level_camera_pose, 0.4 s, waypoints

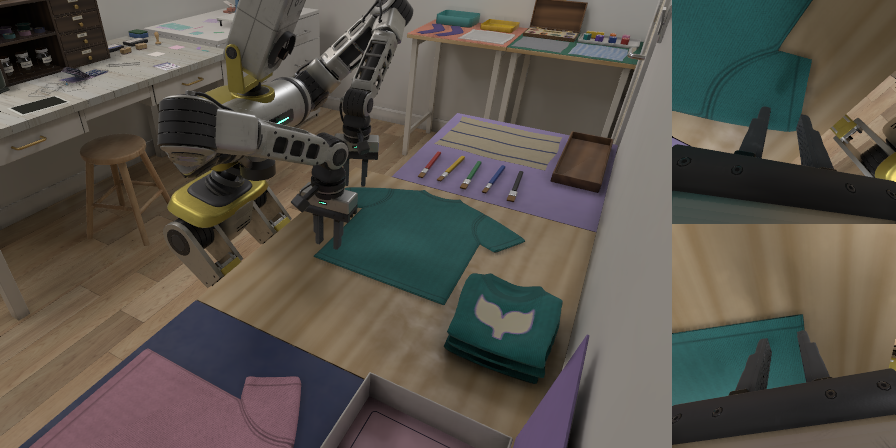R -12 616 852, 0 100 0, -90 0 44, 32. L 54 616 1116, 0 100 0, -100 0 8, 32. Base. Camera 660, 0 56 83, 100 -1 0
R497654463500600500410500544032 L513654529500600500400500508032 B500500500

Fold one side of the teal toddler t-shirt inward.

R497657463500600500414500551032 L513657529500600500400500498032
